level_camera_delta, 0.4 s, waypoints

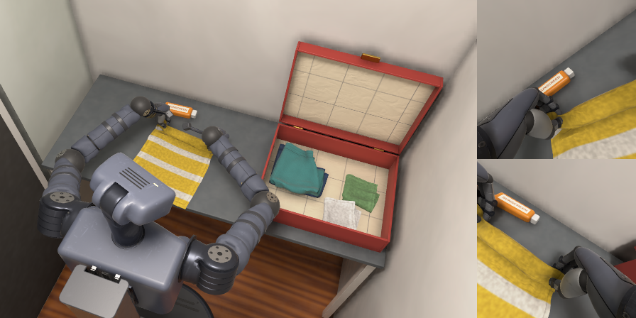R -9 1455 1009, -13 99 -4, 34 8 94, 2, tips 16 39 123, 22 57 126, 3 55 126, -13 50 122, -28 52 109. L -198 1456 1106, 9 99 -11, -34 -8 -94, 0, tips 15 -43 122, 20 -59 125, 4 -58 125, -13 -54 122, -28 -56 109. Base. Camera 1484, 6 83 55, 100 -7 0

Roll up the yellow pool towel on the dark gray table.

R496492493523504492499t503530485i497481492m502490495r500500500l501499500 L495492491522504491499t502492498i501508498m501506498r500501499l501502500 B500500500
